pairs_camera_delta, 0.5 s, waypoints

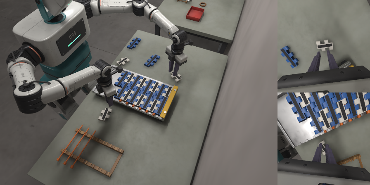R -153 52 1061, 0 59 80, 52 69 -51, 15. L 209 -126 1233, 0 59 80, 58 66 -49, 29. Base. Camera 1827, 0 -59 -80

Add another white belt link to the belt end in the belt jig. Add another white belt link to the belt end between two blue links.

R: position x=-25 y=+3 z=+4 rotation rx=+0.1 ry=+12.2 rz=+16.5 grip=+6 | L: position x=+0 y=+0 z=+0 | base forward=+1 left=+0 turn_left=+0.0
